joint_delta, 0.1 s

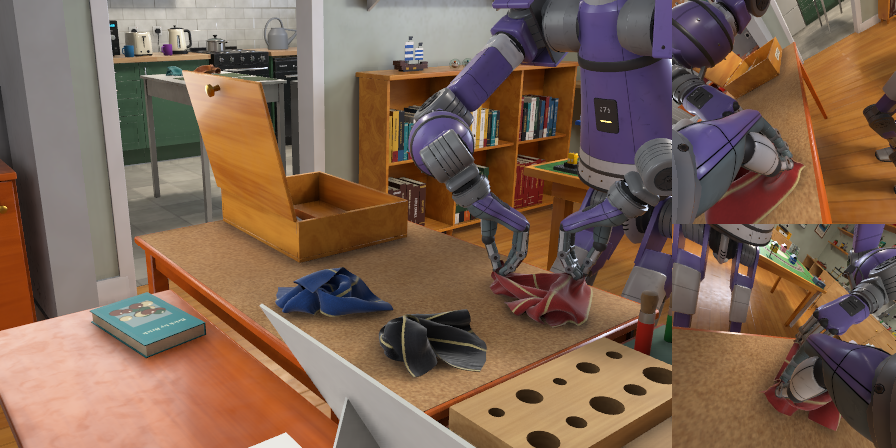R joints 74 5 -66 66 84 -89 -89, 411 76 818, 0 0 -100, -78 63 0, 0, tips 14 41 125, 16 56 125, 1 50 126, -12 47 121. L joints 16 56 -21 126 66 -57 -34, 315 171 819, 0 0 -100, -36 93 0, 0, tips 17 -45 124, 21 -56 125, 5 -49 127, -13 -48 121. Torso joints 455. Base. Camera 1264 825 1239, -53 -79 -30, -83 56 -1

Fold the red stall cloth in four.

R505503505512503493514500t505533484i503481492m503488493 L497506510515497497522501t502471485i499514494m500512494r500500500
